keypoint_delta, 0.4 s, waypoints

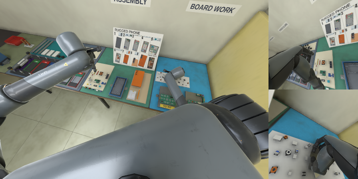R 346 672 481, 0 100 0, 60 0 80, 5, tips 18 30 107, 25 60 108, 6 44 72, -13 41 64. L -253 408 409, 0 100 0, 34 0 -94, 96, tips 17 13 122, 29 -106 123, 6 -107 125, -18 -107 121. Base. Camera 676, 0 88 48, 100 0 0

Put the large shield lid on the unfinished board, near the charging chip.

R501499501500499502495499494t500502500i500498500m500500496r500501497 B500500500
